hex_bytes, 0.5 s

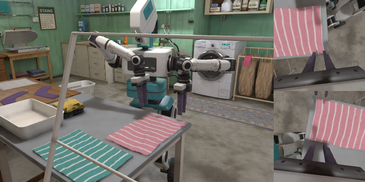R 35 465 1235, 13 99 -9, -58 0 -81, 33. L 237 473 1122, 0 100 0, 58 0 82, 32. Base. Camera 553, 0 30 95, 100 1 0

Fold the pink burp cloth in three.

8CB67AAFF7F0816877BDB7D0843A7B7FD806884BF2800800800
